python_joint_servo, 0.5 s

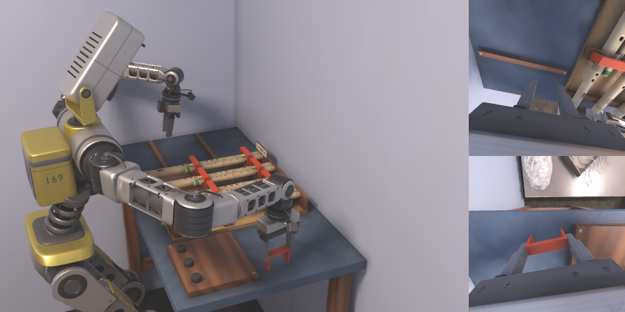R joints 92 71 -101 92 -90 81 103, 439 -418 64, 1 0 -100, -99 -12 -1, 74. L joints 114 61 -113 103 -74 94 34, 399 307 147, -17 2 -98, -10 -100 0, 40. Torso joints 360. Base. Camera -226 -1457 988, 41 79 -45, 89 -46 0
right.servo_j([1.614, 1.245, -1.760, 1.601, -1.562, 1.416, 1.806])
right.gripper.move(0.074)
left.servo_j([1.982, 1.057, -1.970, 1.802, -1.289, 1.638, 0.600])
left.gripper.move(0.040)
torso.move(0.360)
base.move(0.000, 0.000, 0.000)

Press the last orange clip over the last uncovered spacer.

right.servo_j([1.703, 1.164, -1.663, 1.783, -1.512, 1.585, 1.543])
right.gripper.move(0.062)
